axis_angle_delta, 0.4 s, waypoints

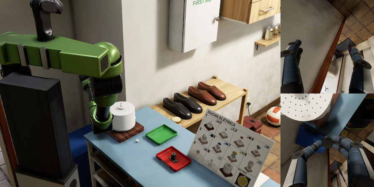R 555 96 1076, 0 -5 -100, -100 -6 0, 22, tips 0 -20 145, 12 19 146, -12 19 147. L 532 686 1112, 33 34 -88, -94 6 -33, 126, tips 0 75 145, 12 -74 147, -12 -74 147. Base. Camera -994 -765 2129, 82 30 -49, 34 -94 -2

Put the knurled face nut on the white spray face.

right position: 4.2 -8.9 4.6; rotation: 0.00 0.14 -0.99 2.6; gripper: 0.7; thumb: 0.0 1.0 -0.3; index: 0.0 -0.8 -0.3; middle: 0.0 -0.9 -0.3
left position: 0.0 0.0 0.0; rotation: 1.00 0.02 0.00 0.1
base: 0.0 0.0 0.0
